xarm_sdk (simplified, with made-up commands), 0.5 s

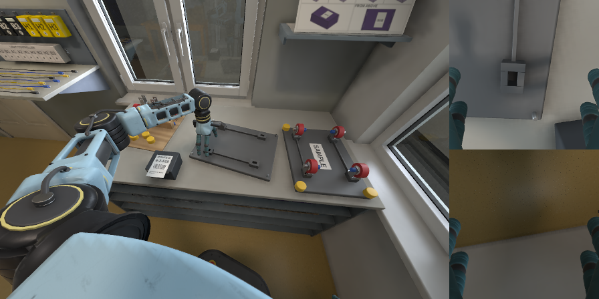R 173 -338 599, 0 0 -100, 99 16 0, 112, tips 19 -66 131, 19 66 131, -19 66 131, -19 -66 131. L 519 317 764, -3 -7 -100, -98 -18 4, 112, tips 19 66 131, 19 -66 131, -19 -66 131, -19 66 131. Base. Head 26 49. Camera 122 34 1278, 58 29 -76, 44 -90 0
right.set_servo_cartesian([172.9, -337.7, 598.8, 179.7, 0.0, 99.1])
right.set_gripper_position(850)
right.move_thumb(18.6, -65.9, 131.1)
right.move_index(18.6, 65.7, 131.2)
right.move_middle(-18.6, 65.7, 131.2)
right.move_ring(-18.6, -65.8, 131.2)
left.set_servo_cartesian([519.1, 317.0, 763.7, 177.7, -3.9, -79.3])
left.set_gripper_position(850)
left.move_thumb(18.6, 66.0, 131.1)
left.move_index(18.6, -66.1, 131.0)
left.move_middle(-18.6, -66.1, 131.0)
left.move_ring(-18.6, 66.0, 131.1)
base.move(0.0, 0.0, 0.0)
head.move(26.2, 49.2)

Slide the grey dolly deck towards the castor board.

right.set_servo_cartesian([172.7, -337.4, 599.1, 179.7, 0.0, 99.1])
right.move_thumb(18.6, -65.8, 131.2)
right.move_ring(-18.6, -65.7, 131.2)
left.set_servo_cartesian([531.6, 327.6, 766.5, 179.9, 0.0, -83.7])
